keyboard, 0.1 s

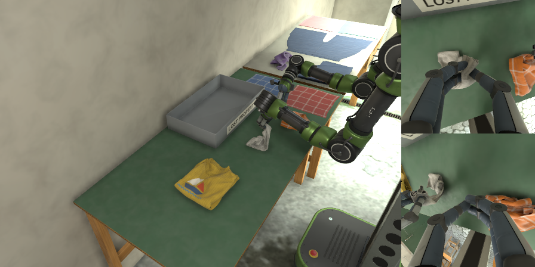R 355 892 1308, -26 90 -35, 53 44 72, 0, tips 0 -5 145, 12 4 146, -12 5 146. L 266 893 1177, -11 94 33, 80 -11 59, 0, tips 0 8 145, 12 -8 146, -12 -8 146. Base. Camera 1004, -3 62 78, 100 4 0

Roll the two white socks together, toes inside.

R> a7 f1 s6 L> s2
